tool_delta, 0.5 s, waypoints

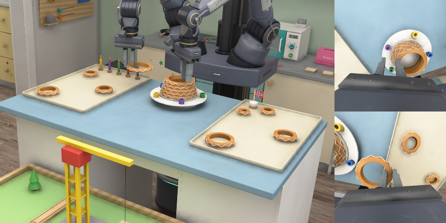R -128 598 1903, 0 100 0, -98 0 18, 14. L 95 577 1708, 0 100 1, -48 0 88, 26. Base. Camera 704, 2 39 92, 100 -5 0

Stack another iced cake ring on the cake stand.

R562365458500500500495 L520336538501501513500
